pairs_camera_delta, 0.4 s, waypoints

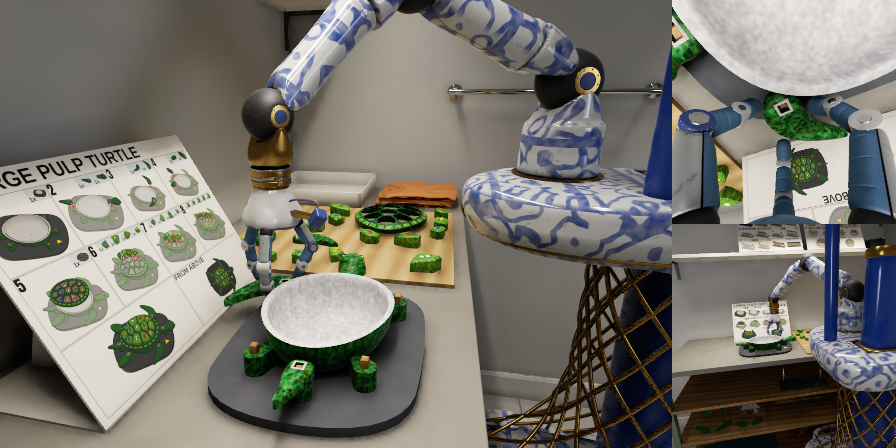R -96 85 718, 0 95 30, -92 12 -37, 56, tips 0 -36 146, 32 17 146, -31 17 146. Base. Camera 1149, -1 -96 -29

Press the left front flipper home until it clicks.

position x=+0 y=-19 z=-5 grip=+2 thumb thumb_x=+0 thumb_y=-1 thumb_z=+0 index index_x=+0 index_y=+0 index_z=+0 middle middle_x=+0 middle_y=+0 middle_z=+0 | base forward=+0 left=+0 turn_left=+0.0
